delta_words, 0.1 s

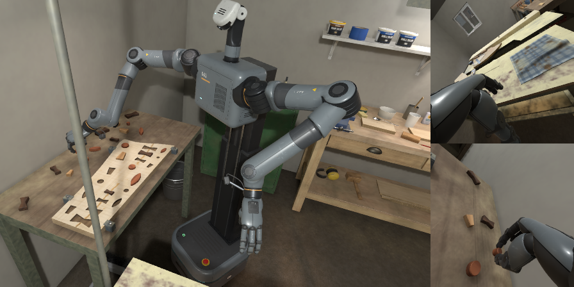R -600 809 1092, -23 95 21, -86 -10 -50, 3, tips 16 32 123, 24 58 125, 6 44 65, -13 41 57. L 174 740 595, 0 100 0, -4 0 100, 96, tips 17 13 122, 29 -106 123, 6 -107 125, -18 -107 121. Base. Camera 1725, 6 54 84, 99 -11 0

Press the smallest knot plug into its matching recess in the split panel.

R right 51 down 2 away 7 cw 6 close 2t503510497i499490496m500500499r500501499 L right 0 B500500500
